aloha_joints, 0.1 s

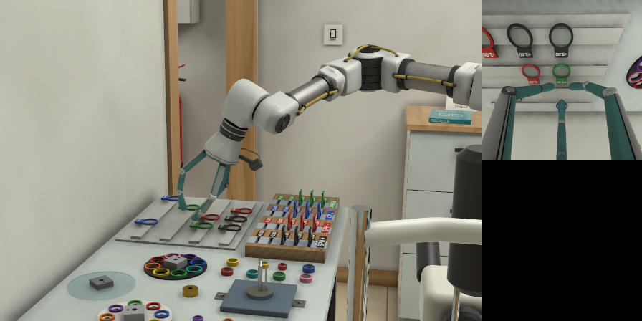R joints 101 29 -105 95 70 -67 10, 758 -75 50, 44 2 -90, 40 89 22, 34, tips 0 -23 199, 20 12 200, -20 12 199. Torso joints 292. Base. Camera 244 1353 542, 26 -93 -24, -96 -27 0
[1.771, 0.504, -1.838, 1.667, 1.214, -1.170, 0.174, 0.19, 0.000, -0.023, 0.199, 0.020, 0.012, 0.200, -0.020, 0.012, 0.199, 0.292, 0.000, 0.000, 0.000]

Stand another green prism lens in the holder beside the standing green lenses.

[1.735, 0.499, -1.849, 1.647, 1.176, -1.135, 0.173, 0.19, 0.000, -0.024, 0.199, 0.020, 0.012, 0.200, -0.020, 0.011, 0.199, 0.291, 0.000, 0.000, 0.000]
